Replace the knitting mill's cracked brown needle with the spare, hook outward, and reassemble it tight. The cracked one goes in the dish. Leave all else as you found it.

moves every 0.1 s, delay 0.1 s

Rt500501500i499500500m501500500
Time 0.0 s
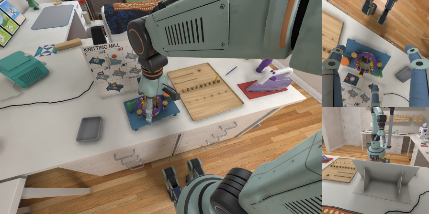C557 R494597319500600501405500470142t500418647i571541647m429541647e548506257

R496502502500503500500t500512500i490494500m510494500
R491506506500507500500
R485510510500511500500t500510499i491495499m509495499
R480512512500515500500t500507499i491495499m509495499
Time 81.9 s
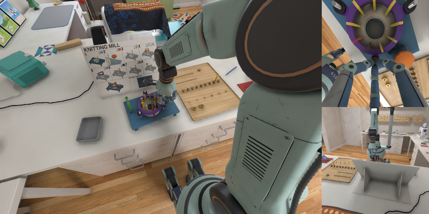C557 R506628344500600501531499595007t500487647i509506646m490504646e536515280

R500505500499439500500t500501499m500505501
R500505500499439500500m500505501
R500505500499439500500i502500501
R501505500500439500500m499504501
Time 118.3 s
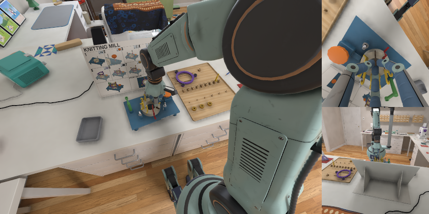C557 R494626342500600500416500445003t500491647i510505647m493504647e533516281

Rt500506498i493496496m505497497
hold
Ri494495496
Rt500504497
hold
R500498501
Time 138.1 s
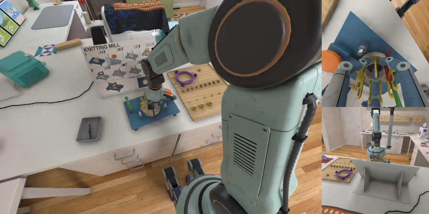C557 R494635342500600500416500446024t500479647i517510647m483510647e530518285

hold
hold
R500488500t500489500i510506500m490506500
R501474500t500477500i520512500m480512500
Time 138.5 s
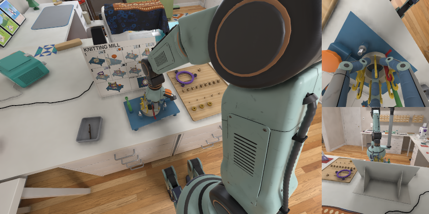C557 R494633342500600500416500446029t500477647i519511647m481511647e531517284

R502462502500501500500t500468500i529517500m471517500
R505459508500503500500t500465500i533519500m467519500
R515472524500511500500t500463499i534519499m466519499
R525490540500519499500t500474499i526515499m474515499
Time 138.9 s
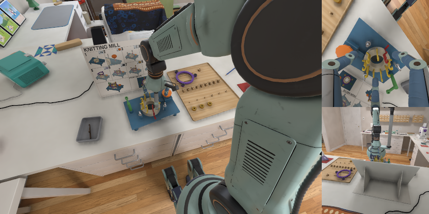C557 R497618347500600500412500452115t500433648i556533648m444533648e535515280

R530501548500522499500
R531504549500523500500t500494499m495503499
R531507547500523500500
R531510548500523500500t500499500
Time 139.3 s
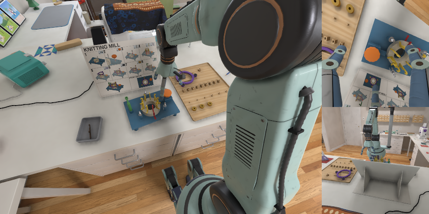C557 R511619367500600499401500485142t500418646i571541647m429541647e535521292

R530513547501523499500
R530516546501522499500
R529518545501522500500
R529520545501522500500
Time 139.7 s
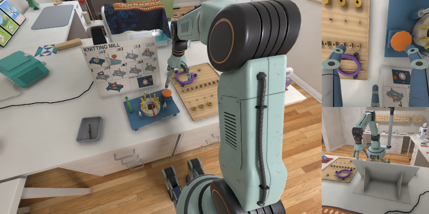C557 R525627390500600499403500523142t500418647i571541647m429541647e538533308

R529521545501521499500
R528522543501520499500
R526522540501519500500
R523519536501517500500
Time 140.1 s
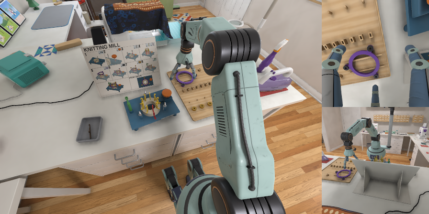C557 R536635406500600499412500548142t500418647i571541647m429541647e542551322

R520517531501515500500
R515515525501512500500
R510513516501508500500
R505512508500504500500
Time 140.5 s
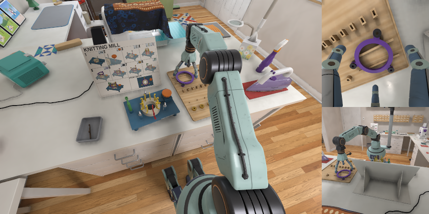C557 R543642417500600500423500563142t500418647i571541647m429541647e546568331

R502508504
R501505502
R500502501
hold
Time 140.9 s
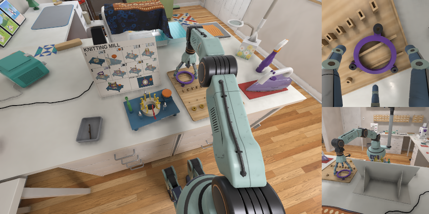C557 R544644418500600500423500564142t500418647i571541647m429541647e546572332

hold
hold
R500507500500501500500
R500514500
R500518500
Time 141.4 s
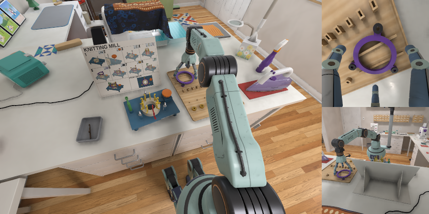C557 R544646418500600500424500565142t500418647i571541647m429541647e546573332

R500517500
R500515500
R500513500
R500508500
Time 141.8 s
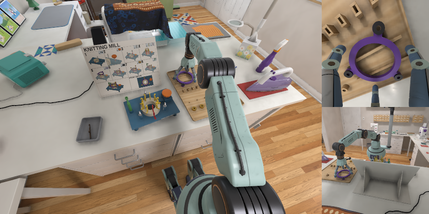C557 R544653418500600500424500565142t500418647i571541647m429541647e546575333

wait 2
Rt500505500i495497500m504498500
hold
Rt500505500m504498500
Rt500503500i497498500m504498500
Rt500503500i496498500m504498500
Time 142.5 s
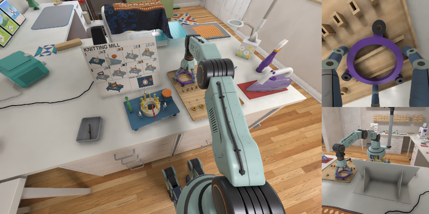C557 R544654418500600500424500565132t500425647i564537647m436537647e546575333

Rt500503500i496498500m504498500
Rt500503500i497498500m503498500
Rt500503500i497498500m503498500
Rt500501501i496498501m503498501
Rt500508502i487493502m512493502
Rt500516503i478487503m522487503
Rt500519502i476486502m524486502
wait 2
R500496500
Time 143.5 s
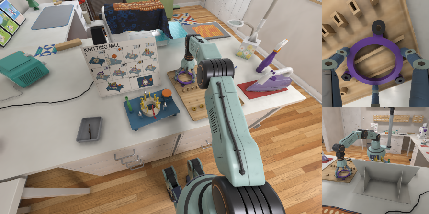C557 R544654418500600500424500565124t500428647i560535647m440535647e546575333

R499492500
R497485496
R493480491500501500500
R486476483501503500500
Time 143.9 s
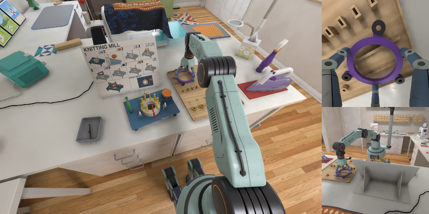C557 R542649416500600500424500565124t500428647i560535647m440535647e545569331

R480475476500504500500
R478474473500504500500
R477474472500504500500
R476474470499504500500
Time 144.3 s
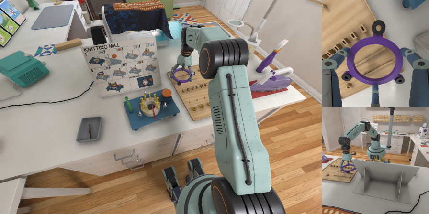C557 R533638405500600501428499570124t500428647i560535647m440535647e541550322

R476474469499504500500
R476476470499505500500
R475477469499505500500
R475480468499504500500
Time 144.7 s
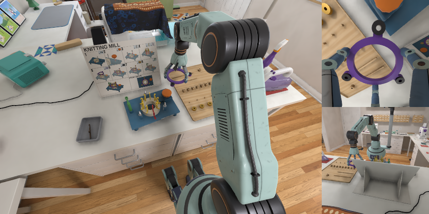C557 R522627392500600501434500575124t500428647i560535647m440535647e537536311

R474482468499504500500
R473485467499505500500
R473488466500505500500
R472491465500505500500
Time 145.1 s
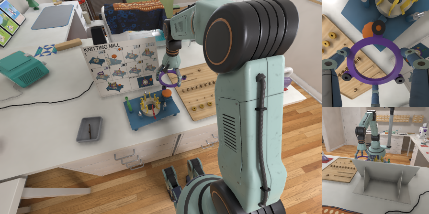C557 R511621377500600501439500579124t500428647i560535647m440535647e534526299

R472494465499505500500
R471496465499505500500
R472498466499505500500
R474500467499505500500
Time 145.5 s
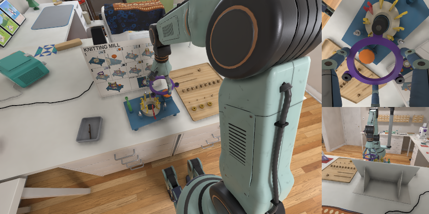C557 R498619362501600501446500584124t500428647i560535647m440535647e531521290

R476500469499505501500
R479500474500504501500
R482501478500503500500
R486503484499502500500
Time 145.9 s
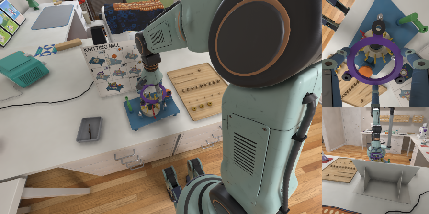C557 R488619350500600501451500587124t500428647i560535647m440535647e530518284

R490503489499502500500
R495502493
R497501496
Rt500517502i477485502
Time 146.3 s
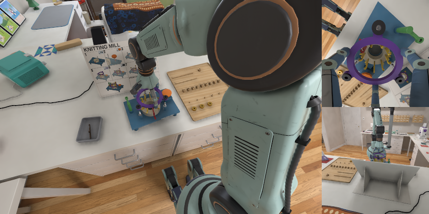C557 R485620346501600500453500588124t500428647i560535647m440535647e529518284

hold
hold
R500507501
R500514501500501501500
R501517501
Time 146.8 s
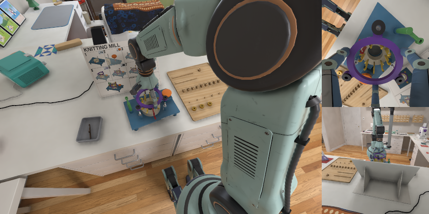C557 R485623347500600500453500588124t500428647i561535647m440535647e529518285

R501516500
R500513500
R500510500
R500506500
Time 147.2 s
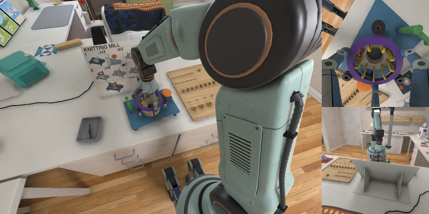C557 R485629347500600500453500588124t500428647i561535647m440535647e527520287

hold
hold
R500502500
R500505500
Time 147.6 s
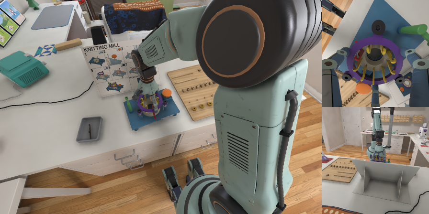C557 R485630347500600500453500588124t500428647i561535647m440535647e527520287

R500507500
R500507500
R500507500
R500507500
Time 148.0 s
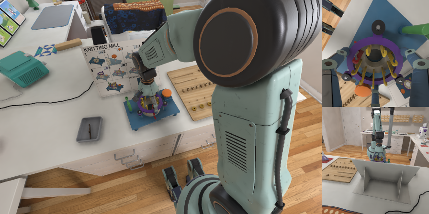C557 R485633347500600500453500588124t500428647i561534647m440535647e526521288

R500507500
R500508500500500499500
R500508500
R500508499i476487502
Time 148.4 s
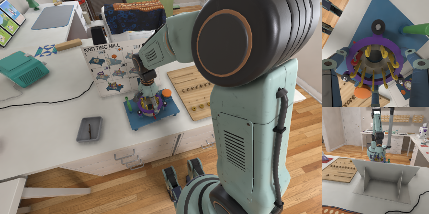C557 R485634347500600500453500588125t500428647i561534647m440534647e526522289

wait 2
Rt500509502i488493502m512493502
Rt500499500i500499500m500500501
Rt500498500i502501500m498501500
Rt500497500i503501500m498501500
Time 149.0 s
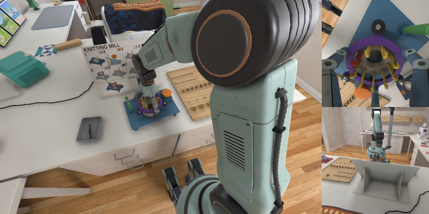C557 R485635347500600500453500588128t500426647i562535647m438535647e526522289

hold
hold
Ri500501500m499501500
Rt500501500i500501500m498501500
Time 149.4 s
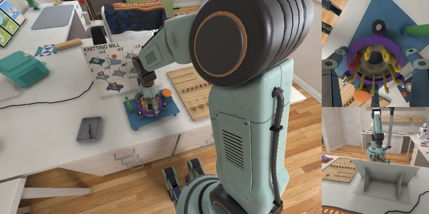C557 R485636347500600500453500588133t500425647i564537647m435537647e526522289

hold
hold
Rt500495500i506504500m494503500
Rt500493500m494504500
Ri505503500
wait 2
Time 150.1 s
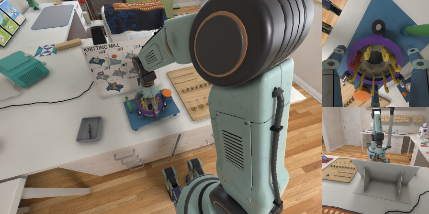C557 R485636347500600500453500588142t500418647i571541647m429541647e526522289

hold
R500488500t500506500i494497500m505497500
R501473500t500512500i489494500m510494500
R503460500500499500500t500511499m509495499
R510456501500497500500t500509499i491495499m508495499
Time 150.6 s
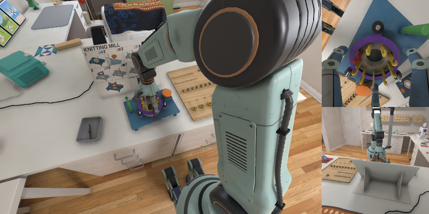C557 R486625347500600500453500588126t500429647i561536647m439536647e528519285

R529470502500492500500t500506499i491494499m509495499
R548490503500486500500t500505500i490494500m510494500
R558500504500483500500t500505500i489494500m510494500
R559503503499483500500t500507500i489494500m511494500
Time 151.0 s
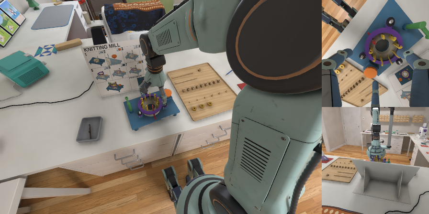C557 R504618348499600501438499578104t500436646i550529646m450529647e537514279

R559506503500484499500t500508500i489494500m510494500
R558510504500484499500t500509500i489494500m510494500
R555518503500484499500t500509500i490494500m510494500
R551526503500486499500t500509500i490494500m510494500
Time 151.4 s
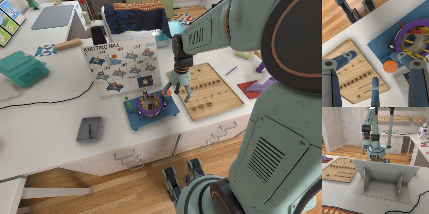C557 R526621349499600500422499563080t500445646i538522646m460523647e542513278

R545531503500488499500t500508500i490494500m510494500
R539533503500489499500t500512500i491495500m510494500
R531530502501491499500t500512500i496498500m505497500
R523526501501493499500t500512500i497498500m504498500
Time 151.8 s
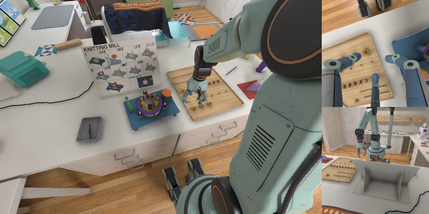C557 R546636350500600500411500546052t500460647i527516646m473516647e545516285

R513521500t500505500i499499500
R506516500500499500500t500502499i493496498m507496498
R502510500500499500500t500504500i499499500m501500500
R501505500t500503499i497498499m503498499
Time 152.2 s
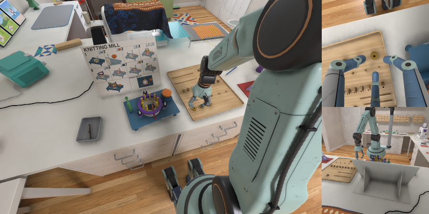C557 R550643350500600500410500543042t500466646i523513646m477513646e547518290

Rt500507499i493496498m507496498
Rt500501500i499500500m500499500
R500500500t500504500i496498499m504498499
Rt500499501i506503502m494503502
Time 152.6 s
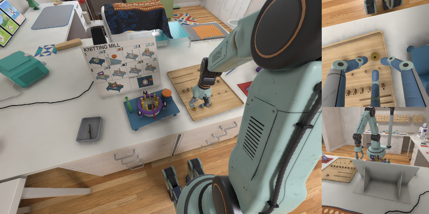C557 R550643350500600500410500543034t500471646i520512645m480511645e546518290

hold
Rm495503501
R500501500
R500508500
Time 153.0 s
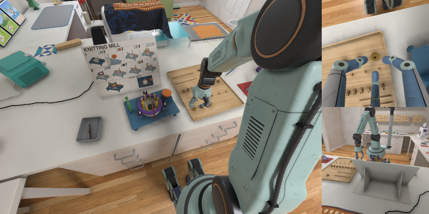C557 R550644350500600500410500543041t500471646i525514647m475514647e546518290

R500515500
R500518501
R500518500
R500515500
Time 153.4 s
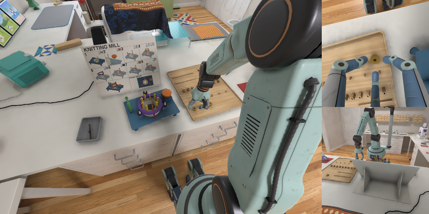C557 R550650351500600500410500543042t500471646i525514647m475514646e547522295

R500512500
R500507500
hold
hold
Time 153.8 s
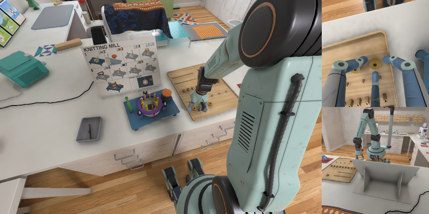C557 R550654351500600500410500543042t500471646i525514647m475514646e546523297

hold
Rt500505500i495498500m504498500
hold
Rt500505500i495498500m504498500
Rt500505500i495497500m504498500
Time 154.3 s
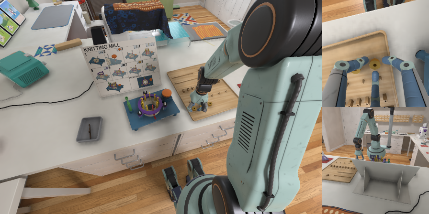C557 R550654351500600500410500543033t500476646i521512647m478513646e547523297

Rt500504500i496497500m504498500
Rt500505500i495497500m504498500
Rt500499500i495497500m504498500
Rt500499500i495497500m504497500
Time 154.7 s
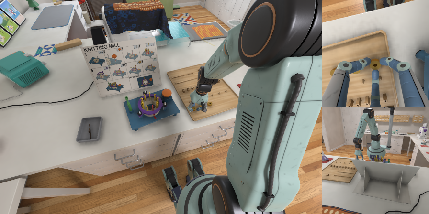C557 R550654351500600500410500543024t500480647i517510647m482511647e546523297

Rt500504499i496498498m504498498
R500500500t500509497i491495495m509495495
Rt500512495i486493492m514493493
Rt500511495i486493492m514492493
